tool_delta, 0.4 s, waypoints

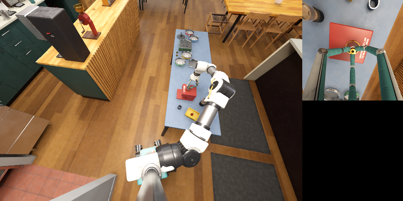R 404 916 641, 0 100 0, -87 0 49, 14, tips 0 -13 199, 12 6 199, -11 6 199. Base. Camera 1087, 0 89 47, 100 0 0

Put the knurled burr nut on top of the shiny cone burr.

R501499501500500584486t500506498i489495496m509495497 B500500500
